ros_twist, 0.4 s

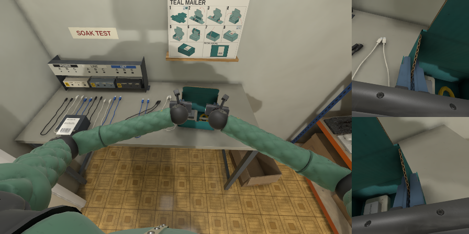R 795 -90 137, 90 -1 -43, -3 -100 -3, 2. L 791 100 138, 90 6 -43, 8 -100 2, 2. Base. Head 10 48. Camera 141 14 736, 66 12 -75, 18 -98 0

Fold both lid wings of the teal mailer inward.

right_twist: {linear: {x: -0.032, y: 0.000, z: -0.043}, angular: {x: 0.01, y: -0.60, z: 0.00}}
right_gripper: {position: 0.000}
left_twist: {linear: {x: -0.033, y: -0.001, z: -0.041}, angular: {x: 0.01, y: -0.59, z: -0.01}}
left_gripper: {position: 0.000}
cmd_vel: {linear: {x: 0.000, y: 0.000}, angular: {z: 0.000}}
head: {pan: 0.00, tilt: 0.00}
